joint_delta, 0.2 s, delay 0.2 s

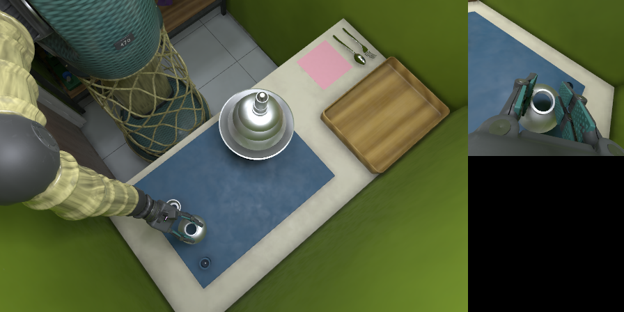R joints 121 3 -4 125 153 -54 -1, 698 -196 126, 70 30 -65, 40 -92 1, 43. Torso joints 753. Camera 780 -78 1116, -18 15 -97, 63 78 0

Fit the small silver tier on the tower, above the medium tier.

R593466537555486540506488
